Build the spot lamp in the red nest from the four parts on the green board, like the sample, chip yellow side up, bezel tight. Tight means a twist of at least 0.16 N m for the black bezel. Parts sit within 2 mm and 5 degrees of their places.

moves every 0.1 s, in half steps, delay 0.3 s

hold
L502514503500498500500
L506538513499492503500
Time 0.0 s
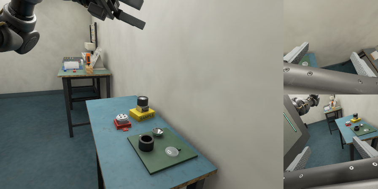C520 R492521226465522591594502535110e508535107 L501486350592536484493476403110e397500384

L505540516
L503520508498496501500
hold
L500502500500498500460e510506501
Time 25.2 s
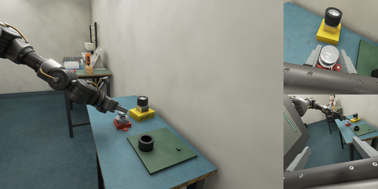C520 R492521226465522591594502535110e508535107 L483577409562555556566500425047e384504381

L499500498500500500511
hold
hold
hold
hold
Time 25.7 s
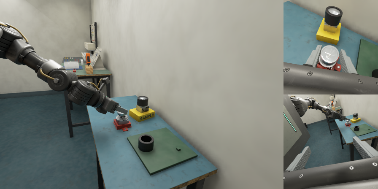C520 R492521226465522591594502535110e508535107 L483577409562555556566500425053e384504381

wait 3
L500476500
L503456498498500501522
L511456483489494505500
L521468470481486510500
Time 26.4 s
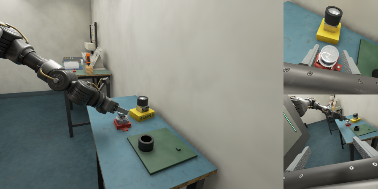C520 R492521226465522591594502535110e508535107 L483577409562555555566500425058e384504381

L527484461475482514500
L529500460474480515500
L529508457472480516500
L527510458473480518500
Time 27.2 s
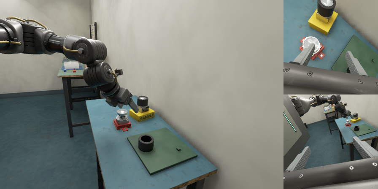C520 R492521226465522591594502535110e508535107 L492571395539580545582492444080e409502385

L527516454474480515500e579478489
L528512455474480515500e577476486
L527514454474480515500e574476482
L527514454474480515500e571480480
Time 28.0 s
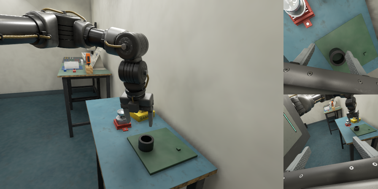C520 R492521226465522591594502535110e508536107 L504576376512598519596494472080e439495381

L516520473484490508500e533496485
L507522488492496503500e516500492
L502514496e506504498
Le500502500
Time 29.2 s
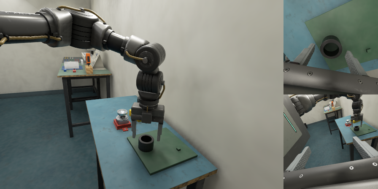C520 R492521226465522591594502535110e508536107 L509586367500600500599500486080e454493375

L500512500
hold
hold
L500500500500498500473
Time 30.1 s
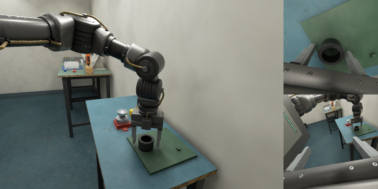C520 R492521226465522591594502535110e508536107 L509591367500600500599500487072e455497375

L500498500500500500494
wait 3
L494478506500498500500
L488458518500492500500
L471448540500480500500
L456448565500470500500
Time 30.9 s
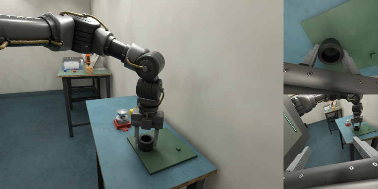C520 R492521226465522591594502535110e508536107 L509591367500600500599500487057e455497375

L448452577500464500500e444480520
L446456578501462502500e446472516
L450460576501462502500e451478513
L450462576500462500500e453488512
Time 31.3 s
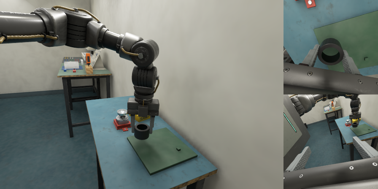C520 R492521226465522591594502535110e508536107 L504581375500600500600500500057e446493378

L450464576500464500500
L450470576501464502500
L453486571501466502500
L460504560501472502500
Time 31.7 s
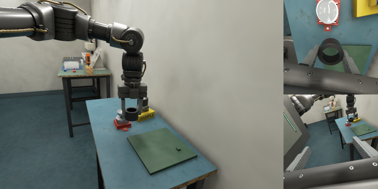C520 R492521226465522591594502535110e508535107 L491571394501600499595500532057e433488382

L477520534500484500500
L493528512502494499500
L501518502
L502506499
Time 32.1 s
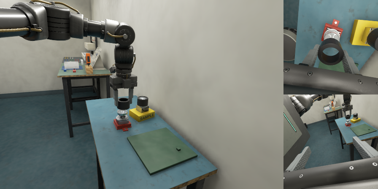C520 R492521226465522591594502535110e508535107 L482570408500600499585500552057e429490383

hold
hold
hold
L500502500
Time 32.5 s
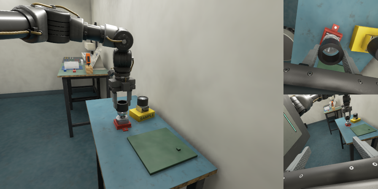C520 R492521226465522591594502535110e508535107 L482573409500600500585500553057e429491383

L500504500
L499506498
L499510498
L500512500
L500510500
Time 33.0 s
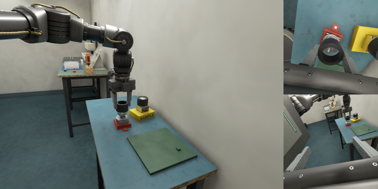C520 R492521226465522591594502535110e508535107 L482574408500600500585500553057e429491383

L500510500
L500510500
L500510500
L500510500
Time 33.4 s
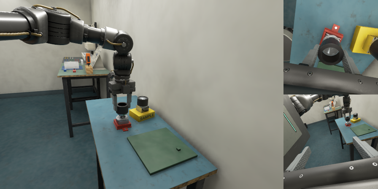C520 R492521226465522591594502535110e508535107 L482576408500600500585500553057e429492383

L500512500
L500512500
L502510499
L502510499
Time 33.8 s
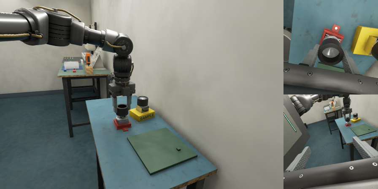C520 R492521226465522591594502535110e508535107 L482579409500600500585500553057e429494383

L499508498
L499506498
L500506500
L500506500
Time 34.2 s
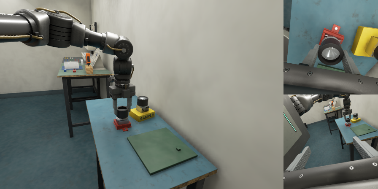C520 R492521226465522591594502535110e508535107 L482581408500600500585500553057e430494383

L500506500
L500500500
hold
hold
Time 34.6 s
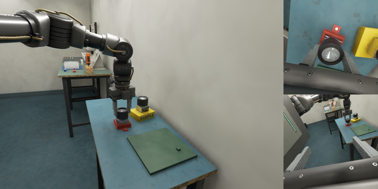C520 R492521226465522591594502535110e508535107 L482582408500600500585500553057e430495383

hold
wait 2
L500500500500542500500
L500502500500586500500
L500502500500602500500
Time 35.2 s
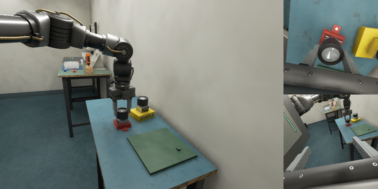C520 R492521226465522591594502535110e508535107 L482582408500600500585500553057e430495383

L500502500500604500500
L500502500500606500500e502488499
L500502500502604499500
L500502500502604499500
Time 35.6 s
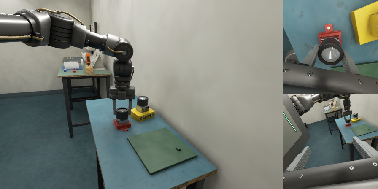C520 R492521226465522591594502535110e508535107 L482582408500600499600500497057e431494383

L500502500499604498500
L500502500499604498500
L499502498500604500500e498508501
L499502498500604500500
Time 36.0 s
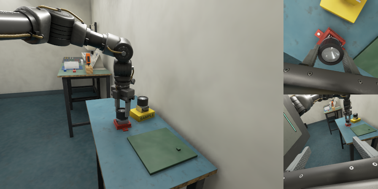C520 R492521226465522591594502535110e508535107 L482583408500600500569500428057e431492383

L500502500499604498500
L500502500499604498500e500502500
L499502498500604500500
L499502498500604500500
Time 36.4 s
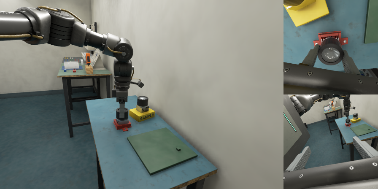C520 R492521226465522591594502535110e508535107 L482583408500600500499500400057e431493383

L500502500500600500500
L500502500500576500500
L500502500500546500510
L500502500500524500509
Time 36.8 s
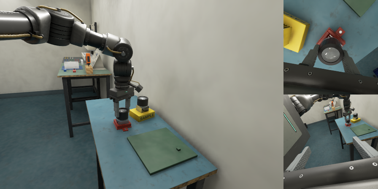C520 R492521226465522591594502535110e508535107 L482583408500600500424500435057e431492383

L500502500500504500500
L500500500500460500500
L500498500500416500500
L500500500500396500500
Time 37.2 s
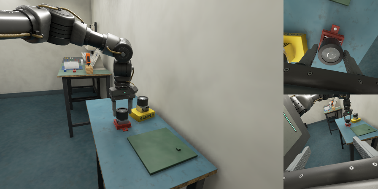C520 R492521226465522591594502535110e508536107 L482583408500600500412500453066e431491382

L500500500500392500500
L500500500500392500500
L497500499498392501500e500502500
L500500500500392500500
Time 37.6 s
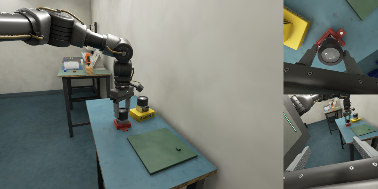C520 R492521226465522591594502535110e508535107 L482583408500600500463500407066e430494383

L502498499500392500500
L500500500500392500500
L500500500500392500500
L500500500500392500500
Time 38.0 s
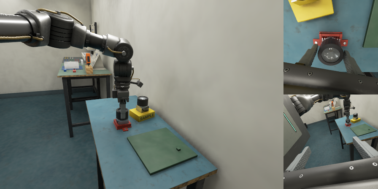C520 R492521226465522591594502535110e508535107 L482583408500600500531500405066e430494383

L500500500500392500500
L499500498498392501500
Re500498500 L500500500498392501500e504496499
L498500501501392502500
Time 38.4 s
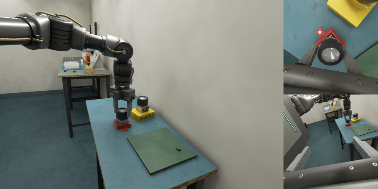C520 R492521226465522591594502535110e508535107 L482583408501600500594499465066e429497383

L500498500501392502500
L499500498500392500500e501500497
L500500500500392500500
L500500500500394500500e498498501
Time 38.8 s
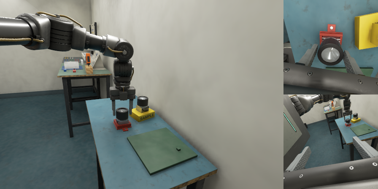C520 R492521226465522591594502535110e508535107 L482583408500600500594500534066e430497383

L500500500500394500500
Re501500502 L500498500500392500500e502494499
L498500501498392501500
L500498500500394500500
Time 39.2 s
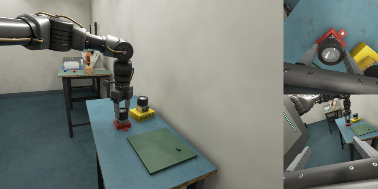C520 R492521226465522591594502535110e508535107 L482583408500600500532500595066e430498383

L499500498500394500500e499498498
L499500498500392500500
L500498500500392500500
L500500500500392500500e498504501
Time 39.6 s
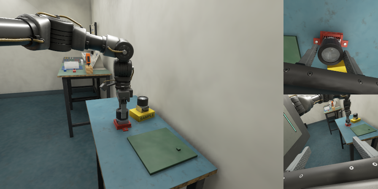C520 R492521226465522591594502535110e508535107 L482583408500600500464500593066e430498383

L500500500500400500487
L500500500500434500500
L500500500500470500500
hold
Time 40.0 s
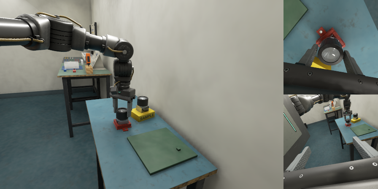C520 R492521226465522591594502535110e508535107 L482583408500600500405500531066e430498383

L499500498500498500500
L499500498500500500495
hold
hold
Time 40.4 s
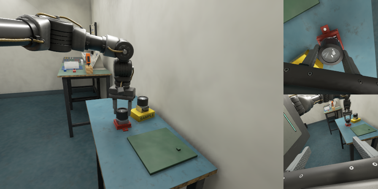C520 R492521226465522591594502535110e508535107 L482583408500600500402500518057e430498383

hold
L500500500500544500500
L500500500499586498500
L500500500499604498500e502490496
L500500500500604500500
L500500500500604500500
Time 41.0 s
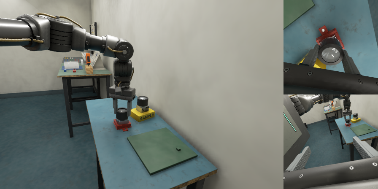C520 R492521226465522591594502535110e508535107 L482583408500600500408500539057e430498383

L500500500500606500500
L500500500500604500500
L500500500500606500500e502486499
L500500500500606500500
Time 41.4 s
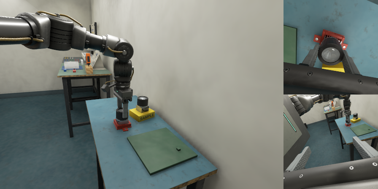C520 R492521226465522591594502535110e508535107 L482583408500600500461500592057e430497383

L500500500500606500500
L500500500500606500500
L500500500500604500500
L500500500500604500500
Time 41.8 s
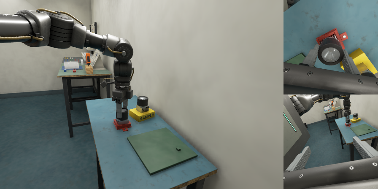C520 R492521226465522591594502535110e508535107 L482583408500600500546500589057e431494383

L500500500500604500500
L500500500500604500500
L499500498499606498500
L499500498499606498500
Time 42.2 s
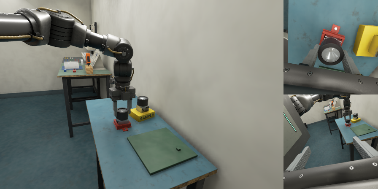C520 R492521226465522591594502535110e508535107 L482583408500600500595500531057e431493383

L500500500500604500500
L500500500500604500500e500500500
L500500500500606500500
L500500500500606500500e498504501
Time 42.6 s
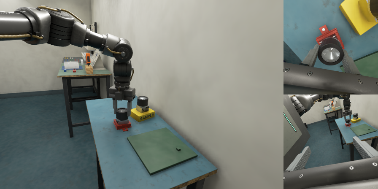C520 R492521226465522591594502535110e508535107 L482583408500600500589500455057e431492383

L500500500499604498500
L500500500499604498500
L499500498500604500500
L501500497500606500500e498508501
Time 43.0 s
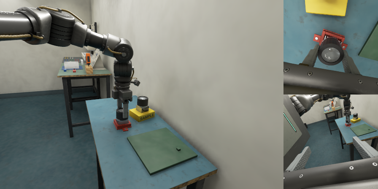C520 R492521226465522591594502535110e508535107 L482583408500600500532500405057e431493383

L499500498499606498500
L500500500499604498500
L500500500500600500500
L500500500500576500500
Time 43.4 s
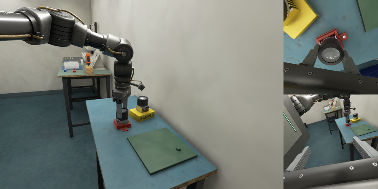C520 R492521226465522591594502535110e508535107 L482583408500600500456500410057e431493383

L500500500500546500510
L500500500500524500500
L500500500500504500500
L502498499500460500500
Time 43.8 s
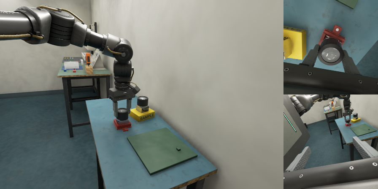C520 R492521226465522591594502535110e508535107 L482583408500600500415500447062e431492383

L500500500500416500500
L497500499500394500500
L498500501500390500500
L500500500500392500500
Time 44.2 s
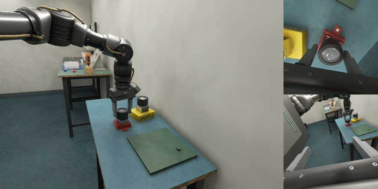C520 R492521226465522591594502535110e508535107 L482583408500600500425500434067e431492383

L502500499500392500500e500502500
L502500499500392500500
L502498499500392500500
L499500498500392500500
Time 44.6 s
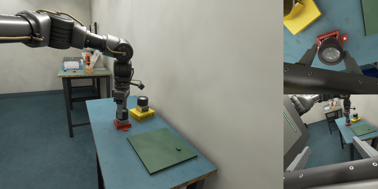C520 R492521226465522591594502535110e508535107 L482583408500600500496500400067e430495383

L497500499500392500500
L498500501500394500500
L500500500500392500500
L500500500500392500500e500500500
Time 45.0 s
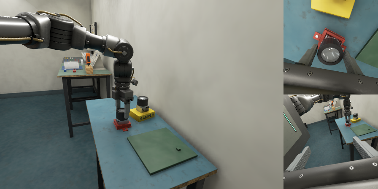C520 R492521226465522591594502535110e508535107 L482583408500600500569500428067e430496383

L500498500498392501500
L500500500498392501500e503496501
L500502500500392500500
L502498499500392500500e499494498
